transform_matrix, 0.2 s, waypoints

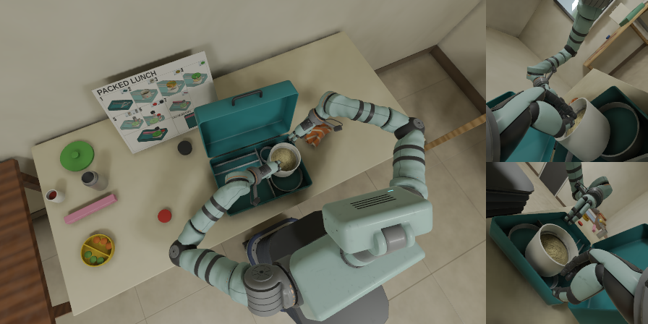R 483 -151 887, 0 0 -100, 0 100 0, 24, tips 13 21 105, 17 58 106, 3 58 105. L 401 0 907, 4 -46 -89, -14 88 -46, 0, tips 11 -37 101, 19 -42 104, 3 -46 104. Base. Camera 227 273 1823, 27 -18 -95, -44 -89 5
right matrix: -1.000 -0.001 0.000 0.483 -0.001 1.000 0.001 -0.151 0.000 0.001 -1.000 0.887; gripper: 0.024; thumb: 0.013 0.021 0.105; index: 0.017 0.058 0.106; middle: 0.003 0.058 0.105
left matrix: -0.989 -0.142 0.044 0.401 -0.146 0.876 -0.460 0.000 0.027 -0.462 -0.887 0.907; gripper: 0.000; thumb: 0.011 -0.037 0.101; index: 0.019 -0.042 0.104; middle: 0.003 -0.046 0.104
base: 0.000 0.000 0.000

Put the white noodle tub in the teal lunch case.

right matrix: -1.000 -0.001 0.000 0.483 -0.001 1.000 0.000 -0.151 0.000 0.000 -1.000 0.887; index: 0.017 0.057 0.106
left matrix: -0.995 -0.094 0.043 0.423 -0.103 0.874 -0.474 -0.004 0.007 -0.476 -0.879 0.909; gripper: 0.025; thumb: 0.011 -0.020 0.104; index: 0.020 -0.057 0.107; middle: 0.003 -0.059 0.106
